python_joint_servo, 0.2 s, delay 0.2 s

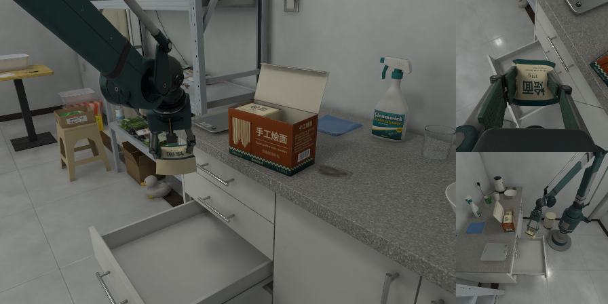R joints 17 13 132 19 65 -39, 792 -135 957, 50 16 -85, 31 -95 0, 75. Torso joints 57. Camera -128 -455 1369, 90 16 -40, 16 -99 -3
arm.servo_j([0.292, 0.226, 2.307, 0.335, 1.126, -0.678])
arm.gripper.move(0.075)
torso.move(0.057)

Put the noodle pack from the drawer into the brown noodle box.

arm.servo_j([0.299, 0.072, 2.139, 0.188, 1.035, -0.364])
arm.gripper.move(0.074)
